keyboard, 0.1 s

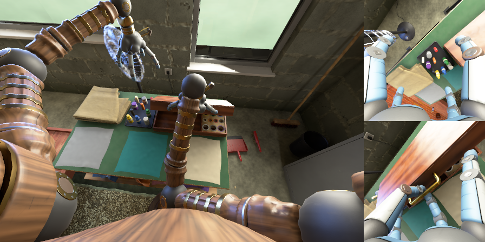R 48 592 440, 3 93 35, -9 36 -93, 0, tips 0 -9 178, 128 0 172, 0 4 175, -115 0 177. L -248 512 701, 0 100 0, 100 0 -7, 195, tips 0 110 179, 110 0 179, 0 -110 179, -110 0 179. Camera 1631, 0 85 53, 100 0 0

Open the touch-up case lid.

R> r2 w1
